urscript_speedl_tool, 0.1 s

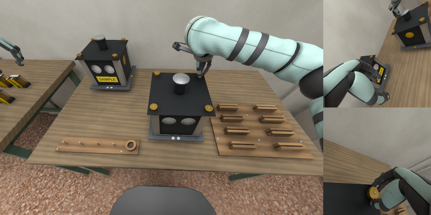R 159 303 405, 0 100 0, 69 0 72, 19, tips 3 24 103, 20 56 105, 3 57 104. L -410 176 274, 0 100 0, -60 0 -80, 34, tips 13 -16 104, 18 -63 105, 3 -63 105. Base. Head 2 42. Camera 1300, 0 80 60, 100 1 0

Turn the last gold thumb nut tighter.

speedl(in_tool([0.005, -0.003, 0.006, -0.01, -0.01, -1.44]), a=5) # right
rq_move(153) # right
set_thumb([0.035, -0.042, 0.005]) # right
set_index([-0.005, 0.013, 0.000]) # right
set_middle([0.000, 0.016, 0.005]) # right
speedl(in_tool([-0.003, 0.003, 0.002, 0.00, 0.00, 0.00]), a=5) # left
rq_move(148) # left
set_thumb([0.000, 0.000, 0.000]) # left
set_index([0.000, 0.000, 0.000]) # left
set_middle([0.000, 0.000, 0.000]) # left
set_base([0.000, 0.000, 0.00])
set_head([0.00, 0.00])
